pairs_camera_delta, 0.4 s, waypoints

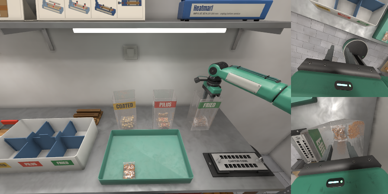R 375 30 724, 0 83 56, -5 -56 82, 48. L -506 194 271, -2 73 68, 99 -10 14, 36. Base. Head -9 34. Camera 1439, 0 -82 -57

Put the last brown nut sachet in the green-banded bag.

R: position x=+0 y=-3 z=-2 rotation rx=+0.1 ry=+0.0 rz=+0.0 | L: position x=+0 y=+0 z=+0 | base forward=+0 left=+0 turn_left=+0.0
